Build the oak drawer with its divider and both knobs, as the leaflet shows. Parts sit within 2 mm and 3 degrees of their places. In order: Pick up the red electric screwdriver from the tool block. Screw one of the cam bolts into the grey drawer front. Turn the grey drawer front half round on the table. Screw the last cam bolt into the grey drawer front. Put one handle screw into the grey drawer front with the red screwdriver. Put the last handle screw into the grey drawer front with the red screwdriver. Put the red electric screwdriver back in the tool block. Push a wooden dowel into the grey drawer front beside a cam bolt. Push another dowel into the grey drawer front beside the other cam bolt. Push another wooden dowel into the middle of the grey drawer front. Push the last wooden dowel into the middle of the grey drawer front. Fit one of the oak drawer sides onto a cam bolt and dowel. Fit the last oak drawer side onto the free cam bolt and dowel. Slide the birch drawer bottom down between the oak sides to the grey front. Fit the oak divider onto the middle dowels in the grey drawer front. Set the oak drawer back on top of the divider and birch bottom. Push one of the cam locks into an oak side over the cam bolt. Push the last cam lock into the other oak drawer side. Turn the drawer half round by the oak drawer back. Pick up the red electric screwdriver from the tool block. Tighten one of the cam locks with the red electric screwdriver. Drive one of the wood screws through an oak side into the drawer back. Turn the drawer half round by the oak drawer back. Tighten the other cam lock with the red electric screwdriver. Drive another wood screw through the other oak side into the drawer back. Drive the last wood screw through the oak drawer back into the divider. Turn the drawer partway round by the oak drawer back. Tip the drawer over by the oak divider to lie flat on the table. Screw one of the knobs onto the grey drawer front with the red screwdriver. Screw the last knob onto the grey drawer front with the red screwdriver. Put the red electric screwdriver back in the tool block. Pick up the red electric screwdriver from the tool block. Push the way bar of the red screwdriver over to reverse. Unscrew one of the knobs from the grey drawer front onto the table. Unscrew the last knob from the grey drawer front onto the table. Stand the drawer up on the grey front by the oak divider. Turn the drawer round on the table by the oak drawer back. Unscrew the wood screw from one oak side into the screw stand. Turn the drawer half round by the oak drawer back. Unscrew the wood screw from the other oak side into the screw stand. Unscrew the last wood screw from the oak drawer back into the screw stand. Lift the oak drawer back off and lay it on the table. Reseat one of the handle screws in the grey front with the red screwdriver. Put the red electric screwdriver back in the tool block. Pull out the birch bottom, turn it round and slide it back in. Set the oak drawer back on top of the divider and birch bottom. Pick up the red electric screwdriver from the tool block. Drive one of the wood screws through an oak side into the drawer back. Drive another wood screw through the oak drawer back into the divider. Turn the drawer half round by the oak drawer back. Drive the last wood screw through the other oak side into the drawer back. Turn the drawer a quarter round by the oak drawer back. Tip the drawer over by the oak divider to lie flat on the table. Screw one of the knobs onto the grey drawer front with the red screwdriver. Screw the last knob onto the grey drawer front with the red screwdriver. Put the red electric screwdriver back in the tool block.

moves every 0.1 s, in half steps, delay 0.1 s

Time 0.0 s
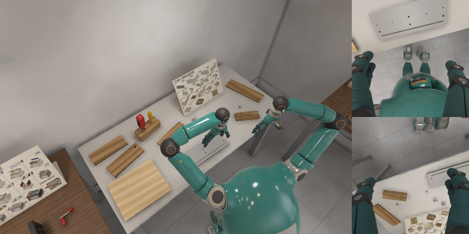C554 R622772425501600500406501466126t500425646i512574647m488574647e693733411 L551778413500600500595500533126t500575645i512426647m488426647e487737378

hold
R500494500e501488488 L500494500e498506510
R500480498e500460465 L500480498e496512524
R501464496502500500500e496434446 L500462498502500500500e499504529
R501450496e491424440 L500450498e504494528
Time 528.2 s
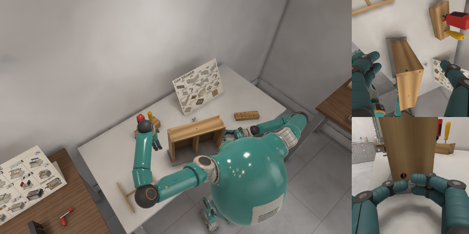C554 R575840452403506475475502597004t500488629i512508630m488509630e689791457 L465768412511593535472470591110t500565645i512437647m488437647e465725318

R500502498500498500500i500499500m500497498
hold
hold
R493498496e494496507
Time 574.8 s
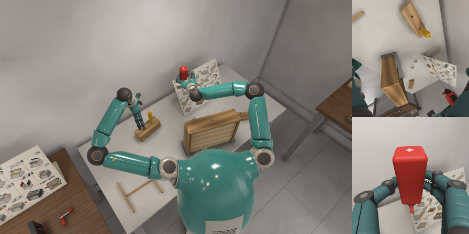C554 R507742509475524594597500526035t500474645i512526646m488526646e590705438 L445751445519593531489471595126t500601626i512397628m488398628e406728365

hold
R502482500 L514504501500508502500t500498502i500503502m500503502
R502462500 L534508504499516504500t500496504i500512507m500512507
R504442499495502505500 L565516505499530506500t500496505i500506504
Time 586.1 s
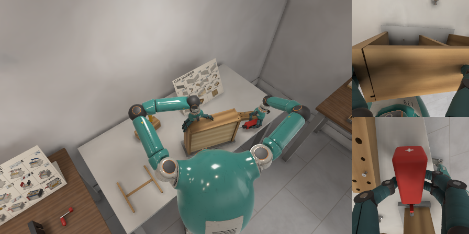C554 R631837482478597493533500405035t500474645i512526646m488526646e658738427 L527787446517598505594482529126t500596632i512409635m488409635e444731426

Lt500484510m500501501
Lt500484510
Lt500483510m500502501
R500498502
Lt500483510m500502501
Lt500482510
hold
Lt500482510
Lt500481510i500500501
hold
R498500500
R496500499 Lt500481510m500502501
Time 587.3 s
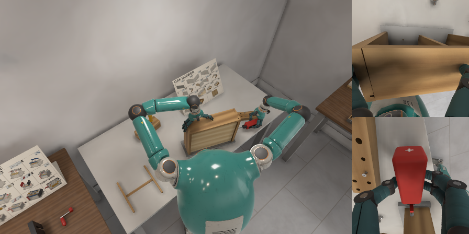C554 R631837483478597493533501405035t500474645i512526646m488526646e658739427 L528786446517598506594482529126t500593633i512408635m488409635e444731426

hold
Lt500480510i500502501
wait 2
Li500502501
R498500500 Lt500480510i500503501
R496500499 Lt500480511
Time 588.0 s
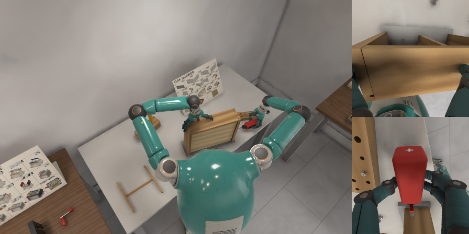C554 R631837482478597493533501405035t500474645i512526646m488526646e658739427 L528786446517598506594482529126t500593634i512408635m488409635e444731426

R496500499
R496500501 Li500502502
R496500501 Lm500503502
R494502499 Lt500479511
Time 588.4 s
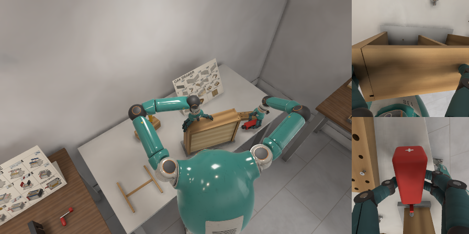C554 R630837482478597493532501405035t500474645i512526646m488526646e657738427 L527786446517598506594482529126t500593634i512410635m488409635e444731426

hold
R496500499
R496500501
R494500501
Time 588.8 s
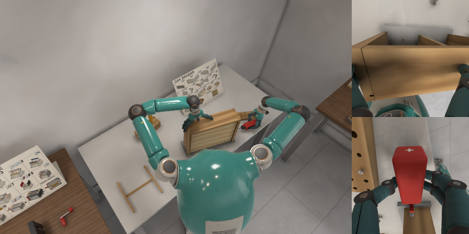C554 R629838482478597493532501405035t500474645i512526646m488526646e657739427 L527786446517598506594482529126t500592634i512409635m488409635e444731426

R496500499t500541478
R496500499
R496500499
R494502501 Li500503502
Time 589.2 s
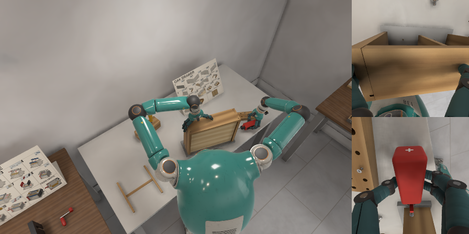C554 R628838481478597493532501405035t500474645i512526646m488526646e657739427 L527786446517598506594482529126t500592634i512409635m488409635e444731426

R500498502 L500500502500500500500
hold
hold
Lt500490505i500503502
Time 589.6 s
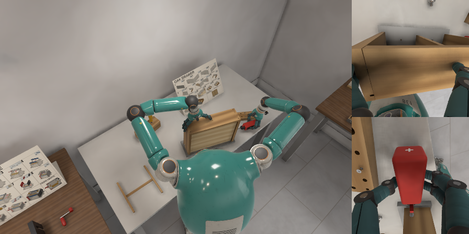C554 R628838482478597493533500405035t500474645i512526646m488526646e657739427 L527785446521598507593478529126t500584640i512409635m488409635e442731425

Lt500492504
Lt500493503
Lt500495502i500503502
R496500499 Lt500496502
R494500499 Lt500498502
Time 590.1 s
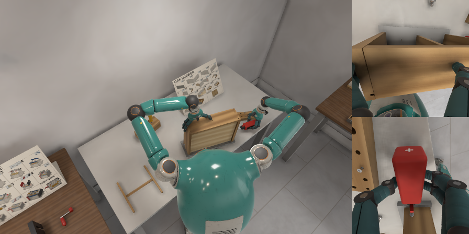C554 R628838482478597493533501405035t500474645i512526646m488526646e657739427 L527785446520598507593479529126t500584639i512409636m488409636e443731425

R492500498 Lt500499501
R490500498 Lt500499500i500503501
Lt500500499
L502508500t500501499
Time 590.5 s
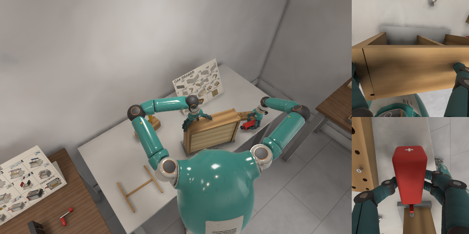C554 R628838481478597493532501405035t500474645i512526646m488526646e657738427 L527785446519598507593480529126t500586638i512409636m488410636e443731425

Lt500502499i500502501
R492498498
Lt500501499i500501501
R492500498 Lt500501500m500502502
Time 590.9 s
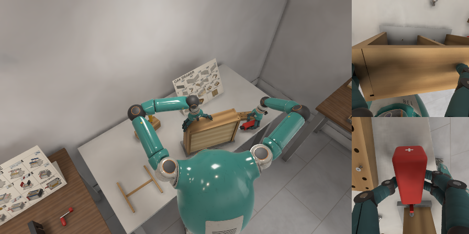C554 R627838481478597493532501405035t500474645i512526646m488526646e657738427 L527786446518598506594481530126t500589636i512410636m488409635e443731426

Lt500501500
R492498500
R492498500
Li500502502
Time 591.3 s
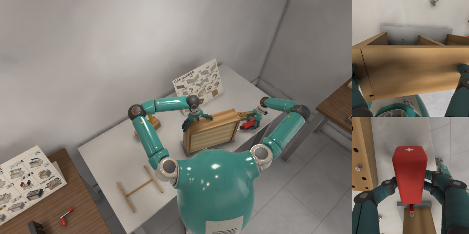C554 R627838481478597493532501405035t500474645i512526646m488526646e657738428 L527786446517598506594482530126t500592634i512409635m488407635e444731426

Lm500505503
hold
R492498498 Li500504503
R490500498 Lm500505503
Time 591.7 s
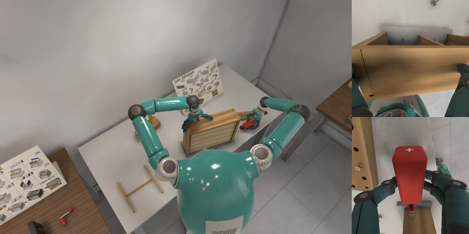C554 R627838481478597493532501405035t500474645i512526646m488526646e657738428 L527786446517598506594482530126t500593634i512408635m488408635e444731426

R488500497
R486500497 Lt500498501i500505503m500506503
R486498497
R486498497
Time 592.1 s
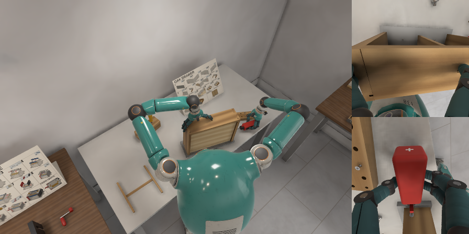C554 R626838481478597493532501405035t500474645i512526646m488526646e656737428 L527786446517598506594482530126t500593634i512407635m488408635e444731426

Li500506504m500506504
hold
Li500507504
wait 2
Li500507504
R486500497 Lm500507505
R485500494
